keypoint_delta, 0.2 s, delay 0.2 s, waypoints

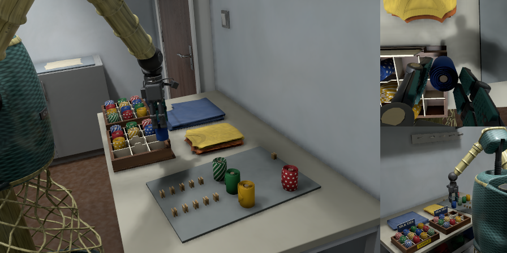R -155 463 1115, 1 100 -1, -2 -1 -100, 48. Base. Camera 630, -4 41 91, 100 9 0

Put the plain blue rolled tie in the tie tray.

R413492556481499495513499507 B501500500
